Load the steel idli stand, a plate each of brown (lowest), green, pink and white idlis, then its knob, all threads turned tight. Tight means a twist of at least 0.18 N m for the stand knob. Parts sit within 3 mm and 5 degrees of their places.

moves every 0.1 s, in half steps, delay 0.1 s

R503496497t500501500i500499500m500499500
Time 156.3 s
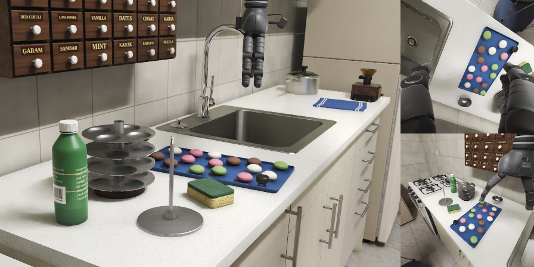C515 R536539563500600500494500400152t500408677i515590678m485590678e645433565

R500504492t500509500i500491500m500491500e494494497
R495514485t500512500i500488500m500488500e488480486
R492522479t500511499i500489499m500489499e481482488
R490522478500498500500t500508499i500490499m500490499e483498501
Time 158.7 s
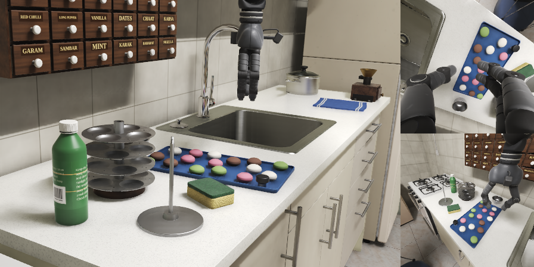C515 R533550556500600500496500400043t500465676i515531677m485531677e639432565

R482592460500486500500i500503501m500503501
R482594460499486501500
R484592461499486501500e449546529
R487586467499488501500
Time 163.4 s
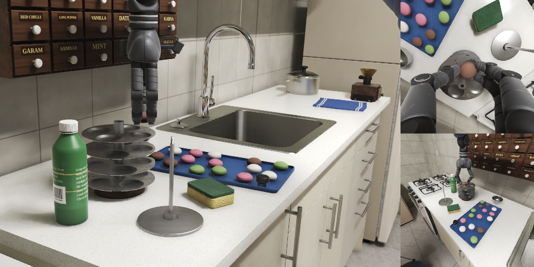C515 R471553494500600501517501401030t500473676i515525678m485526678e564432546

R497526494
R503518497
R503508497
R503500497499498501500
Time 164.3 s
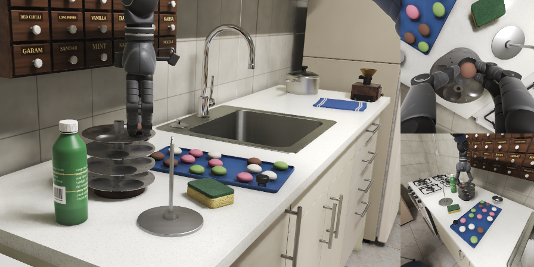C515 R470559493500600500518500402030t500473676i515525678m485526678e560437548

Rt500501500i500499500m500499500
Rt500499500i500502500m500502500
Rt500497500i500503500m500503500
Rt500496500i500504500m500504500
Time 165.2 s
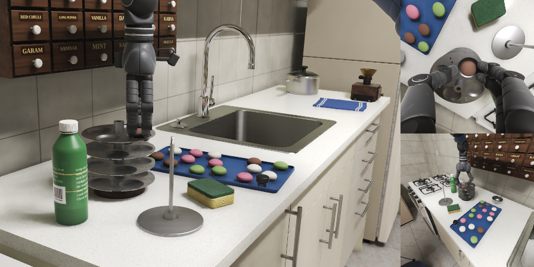C515 R470559493500600500518500402041t500468676i515531678m485531678e560437548

R506456514500496500500
R516458545500490500500
R525472568500480500500
R528490574500472500500e544510535
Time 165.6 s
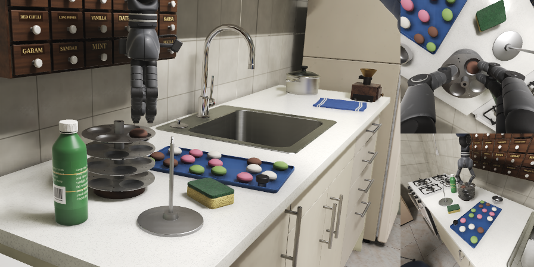C515 R472551499499600499522500403042t500467676i515532678m485532678e565435549

R525504571501466499500e534516534
R523516570503466500500
R523526567503466500500
R524534563501466499500
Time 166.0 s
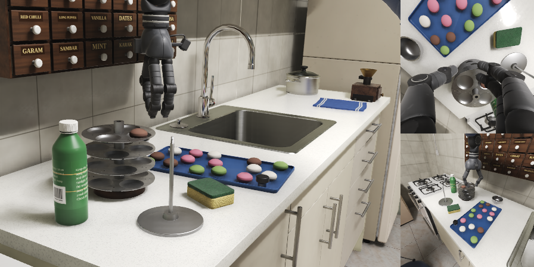C515 R477553514499600500545500411042t500467676i515532678m485532678e574437556

R523538558500466500500
R521546554501466501500
R519552550501466501500
R518558546503466500500e507536525
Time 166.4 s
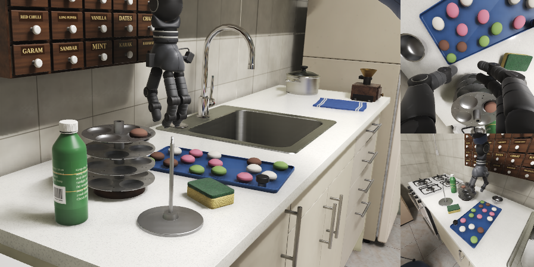C515 R481563527500600499566500425042t500467676i515532678m485532678e580441562

R516564539501466499500e500540524
R513572531500470500500
R509568519501478501500
R506556508501488501500
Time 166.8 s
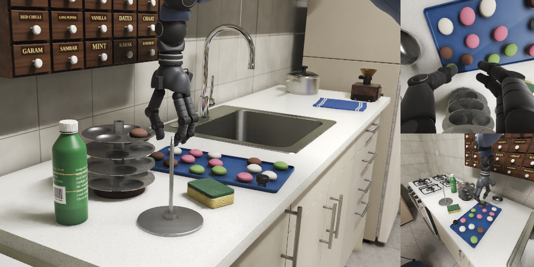C515 R484577535500600499581499441042t500467676i515532678m485532678e581448567

R504536501
R503514497
R503500497
hold
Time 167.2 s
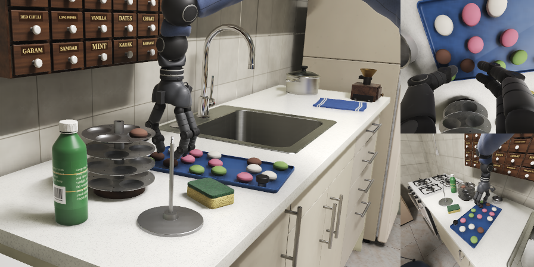C515 R484584536500600500583500444042t500467676i515532678m485532678e579452568

hold
R500510497
R500522497
R501528499
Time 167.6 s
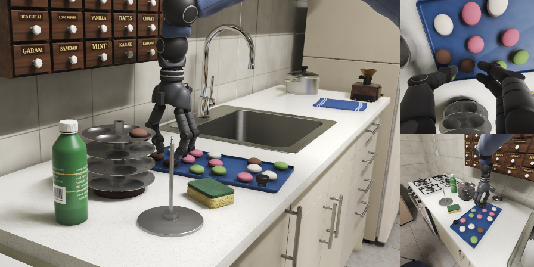C515 R484586536500600500583500444042t500467676i515532678m485532678e579452568

R501522499
R503518497
R503510497
R503504497
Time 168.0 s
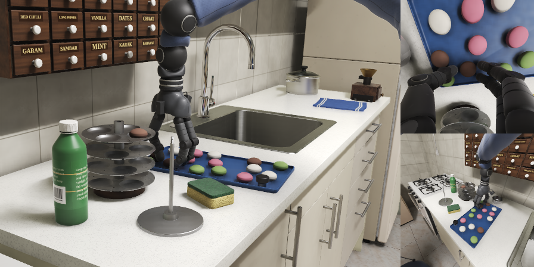C515 R484591536500600500583500444042t500467676i515532678m485532678e577454568

hold
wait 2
Rt500508500i500492500m500492500
Rt500511500i500488500m500488500
Rt500504500i500497500m500497500
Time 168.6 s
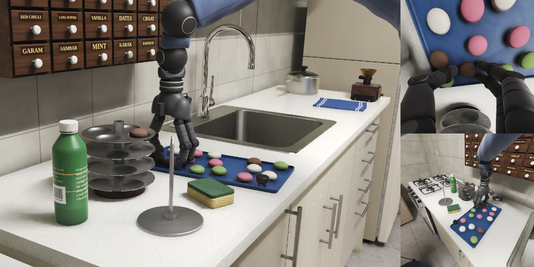C515 R484592536500600500583500444039t500469676i515530678m485530678e577455568

Rt500501499i500499499m500500499
Rt500504498i500497498m500498498
Rt500506497i500495498m500496498
R501484499t500506498
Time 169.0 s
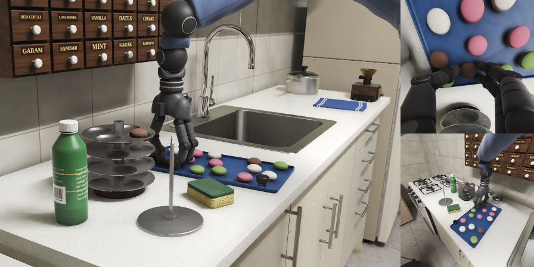C515 R484592536500600500583500444032t500472676i515527678m485526678e577455568

R503462497t500507498i500494498m500495499
R501434493500498500500i500494499
R498408487500494500500e519468491
R490394478500490500500e512460481
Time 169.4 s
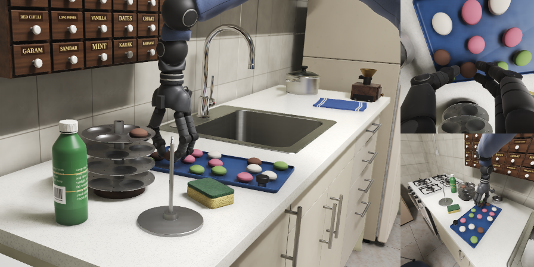C515 R484585536500600500583500444031t500473676i515526678m485526677e579452568

R481394464500488500500e496452469
R472404448501488499500e478448459
R463414431501486499500
R459426420500486500500
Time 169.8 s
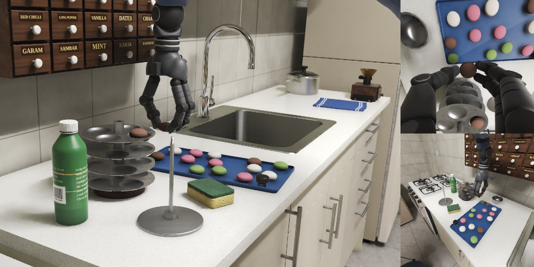C515 R480564529499600500587501451031t500473676i515526678m485526678e580441562

R455436413500486500500
R454448410500488500500
R451458405500486500500e439478442
R448468402499486501500e433506461
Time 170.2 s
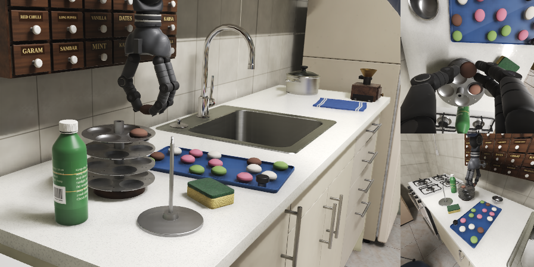C515 R471551512500600501592500460031t500473676i515526678m485526678e570431549

R448484402497486500500e427514458
R450502406499488499500e426516457
R456524414500490500500e425538470
R469538436499494501500e440546489
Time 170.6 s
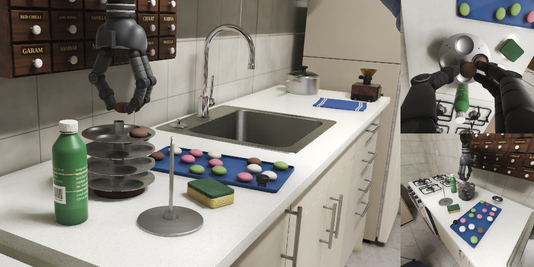C515 R460548492501600500595499469031t500473676i515526678m485526678e555431538

R486546468e463540502
R498538490e482528508
R504528498e489522509
R506516497e492516506
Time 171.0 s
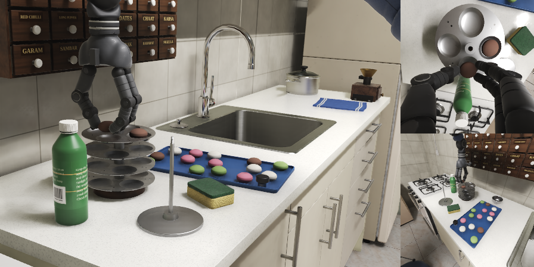C515 R455557484501600500596499472031t500473676i515526678m485526678e547438537

R503504497e494510503
Re497506503
hold
hold
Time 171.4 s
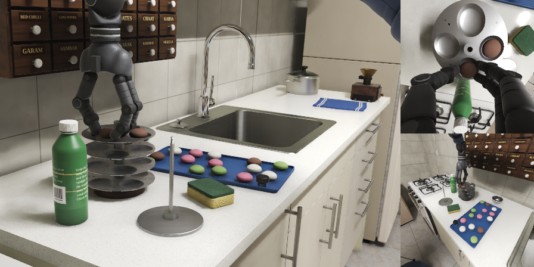C515 R455559484500600499596500472031t500473676i515526678m485526678e546439537

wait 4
Rt500503499i500497499m500498499
Rt500501500i500499500m500499500
Rt500498500i500502500m500502500
Rt500497500i500503500m500503500
Rt500497500i500504500m500504500
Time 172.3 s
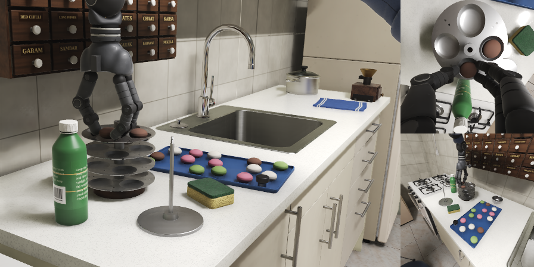C515 R455559484500600499596500472033t500472676i515527678m485526678e546439538

hold
Rt500498500m500503500
Ri500501500
R504486498t500498500
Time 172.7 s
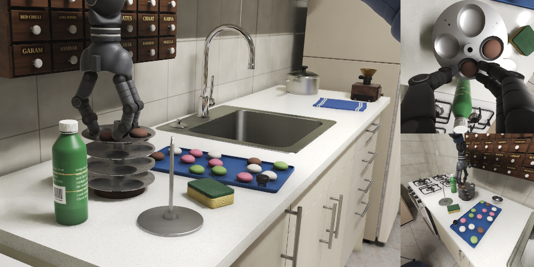C515 R455559484500600499596500472040t500468676i515531678m485531678e546439538

R503464500
R515444508
R535436521501502501500e541482521
R560446538500504500500e559490542
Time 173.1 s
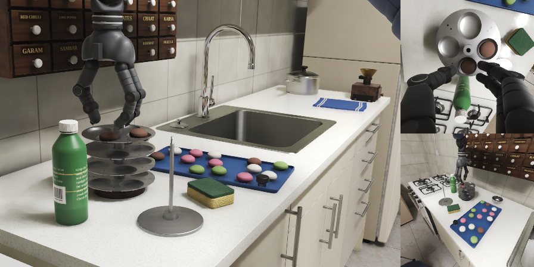C515 R457552485500600500596500472042t500467676i515531678m485531678e549436537

R576468553500506500500e568502559
R585492561501508499500e573514566
R588508561501508499500e571524567
R586518559501508499500e575514557
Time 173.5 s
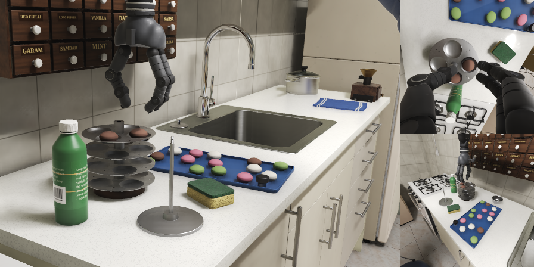C515 R472547497499600500594501467042t500467676i515531678m485531678e564435549

R585524558501508499500e579506547
R585528555500508497500e576514547
R585532555500508497500e576512542
R582536558501508499500e576518544
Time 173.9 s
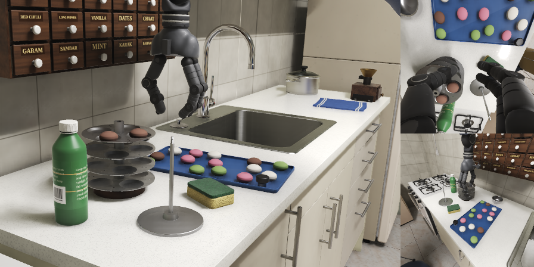C515 R490552509499600499592500462042t500467676i515531678m485531678e581438560

R582538558501508499500
R582540555501508499500
R581542554500508500500
R581542554501508499500
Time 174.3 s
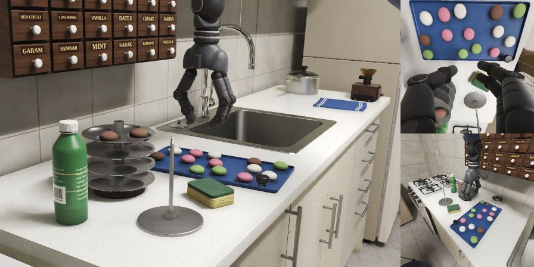C515 R507561521499600500590500457042t500467676i515531678m485531678e598445570

R581542554501508499500
R575540552501508499500e576596553
R567536545501506499500e569600546
R559534540501506499500
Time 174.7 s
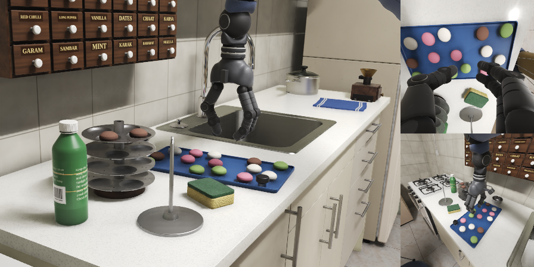C515 R523570533499600499587500451042t500467676i515531678m485531678e616463582

R550528532e548576525
R541524526504504498500e543542515
R535520524504504498500e538514505
R535520521e540500501
